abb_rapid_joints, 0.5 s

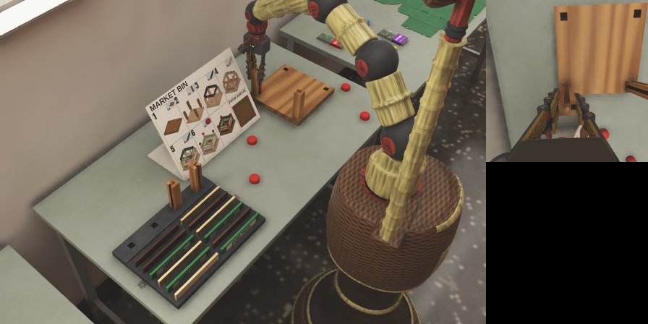R joints 27 43 21 64 0 53 72, 682 -327 942, -1 0 -100, -99 15 1, 29. Torso joints 286. Base. Camera -118 1140 2306, 34 -57 -75, -86 -50 0
MoveAbsJ [26.6,43.2,20.6,63.5,-0.3,53.0,72.2], vmax, fine, tool0;
g_MoveTo 29.0;
Set_torso [286.0];
Set_base [0.0,0.0,0.0];

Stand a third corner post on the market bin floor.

MoveAbsJ [26.5,43.1,20.7,63.7,-0.3,52.7,72.2], vmax, fine, tool0;
g_MoveTo 44.2;
